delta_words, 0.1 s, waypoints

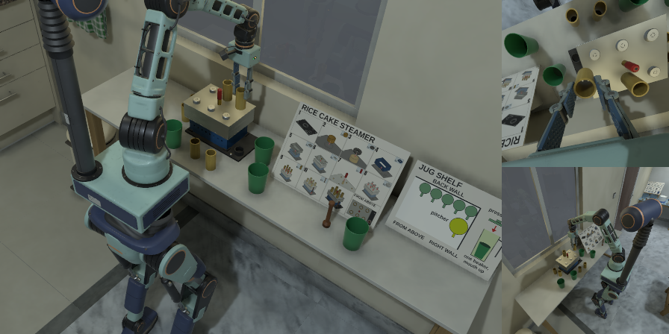R 34 1037 1488, 0 100 -1, -76 1 65, 37. Base. Camera 1308, 4 69 72, 100 -6 0

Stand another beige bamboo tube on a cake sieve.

R right 4 down 5 away 41 tipaway 1 ccw 4 close 9 B500500500
